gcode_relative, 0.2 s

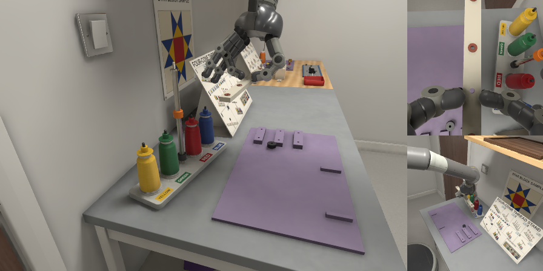R 634 -108 255, 12 45 -88, 99 -13 7, 16, tips 0 -24 158, 30 95 176, 0 15 160, -30 95 176. Base. Camera 511 503 404, 33 -83 -44, -94 -35 -4

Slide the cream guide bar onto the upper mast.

G91 G1 X45.5 Y12.9 Z26.8 A0.0 B0.4 C-1.8 S1.2
